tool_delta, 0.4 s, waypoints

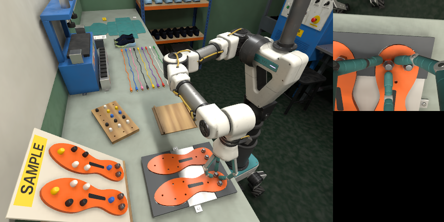R 199 651 363, 1 100 0, -19 0 -98, 23, tips 0 -18 199, 15 9 200, -16 9 199. Base. Camera 1529, 1 67 74, 100 -2 0

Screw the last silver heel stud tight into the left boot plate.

R500500501500500500490t500503501i497498500m507496500 B500500500
